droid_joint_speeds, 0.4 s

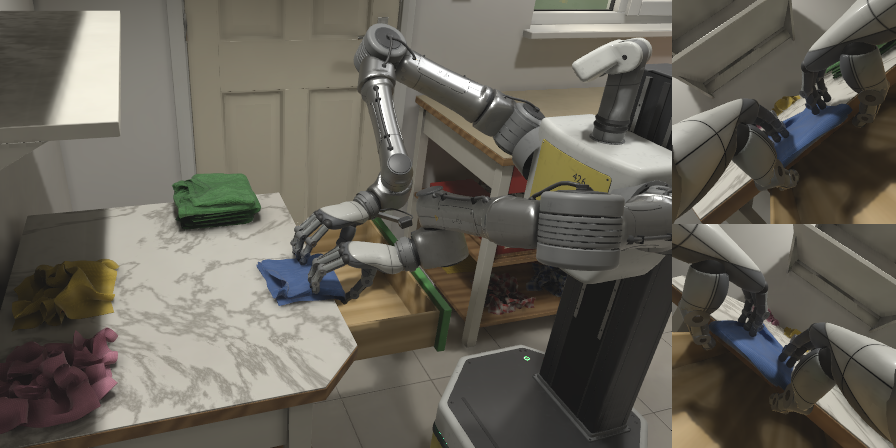R joints 110 51 -111 124 -162 63 -61, 648 -79 800, 52 13 -84, 82 21 54, 52, tips 13 17 134, 25 86 136, 7 84 135, -11 85 131. L joints 101 48 -97 121 -159 69 -72, 647 26 802, 53 -14 -84, -81 20 -54, 54, tips 13 -16 134, 25 -86 135, 6 -87 135, -11 -87 131. Torso joints 477. Base. Camera 963 895 1457, -30 -82 -49, -95 32 5

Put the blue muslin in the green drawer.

[0.02, -0.03, 0.02, -0.03, 0.04, 0.00, -0.01, 0.61, -0.001, 0.009, 0.000, 0.000, -0.018, -0.001, 0.000, -0.013, 0.000, 0.000, -0.014, 0.000, 0.02, 0.02, 0.00, -0.01, 0.02, -0.03, -0.02, 0.61, 0.001, -0.008, 0.000, 0.000, 0.014, 0.000, 0.000, 0.015, 0.000, 0.000, 0.015, 0.000, 0.000, 0.000, 0.000, 0.000]
